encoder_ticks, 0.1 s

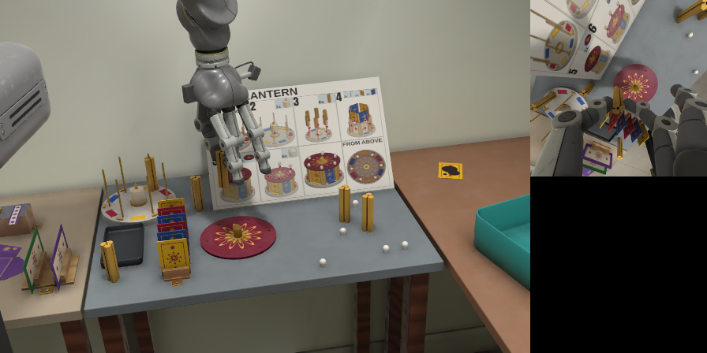R joints 15 62 -6 90 3 33 102, 606 -195 156, 0 0 -100, -74 -67 0, 14, tips 0 -20 175, 30 95 176, 0 17 178, -30 94 176. Torso joints 907. Camera -506 -407 688, 88 11 -46, 9 -99 -6
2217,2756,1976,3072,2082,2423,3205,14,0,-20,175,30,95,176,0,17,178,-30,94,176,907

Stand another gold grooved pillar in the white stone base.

2145,2750,1962,3051,2088,2460,3247,0,0,-8,171,30,94,176,0,-1,170,-30,94,176,907
